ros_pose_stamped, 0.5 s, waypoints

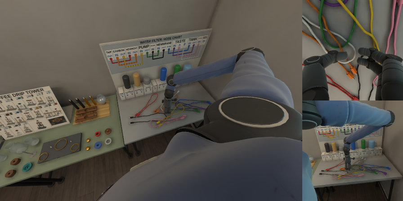R 508 -494 34, 3 -2 -100, -87 50 -4, 25, tips 0 -24 158, 15 23 160, -15 23 160. Base. Head -34 52. Camera 117 -52 904, 51 -35 -79, -57 -82 0
pose: {position: {x: 0.5084, y: -0.4937, z: 0.0342}, orientation: {x: -0.501, y: 0.865, z: -0.017, w: 0.009}}
gripper: {position: 0.0249}
thumb: {thumb_x: 0.0000, thumb_y: -0.0242, thumb_z: 0.1585}
index: {index_x: 0.0152, index_y: 0.0232, index_z: 0.1603}
middle: {middle_x: -0.0152, middle_y: 0.0232, middle_z: 0.1601}
base: {forward: 0.0000, left: 0.0000, turn_left: 0.000}
head: {pan: -0.601, tilt: 0.901}

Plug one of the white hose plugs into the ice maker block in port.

pose: {position: {x: 0.4971, y: -0.4972, z: 0.0202}, orientation: {x: -0.707, y: 0.706, z: -0.019, w: 0.017}}
gripper: {position: 0.0252}
thumb: {thumb_x: 0.0000, thumb_y: -0.0244, thumb_z: 0.1581}
index: {index_x: 0.0152, index_y: 0.0238, index_z: 0.1598}
middle: {middle_x: -0.0152, middle_y: 0.0231, middle_z: 0.1597}
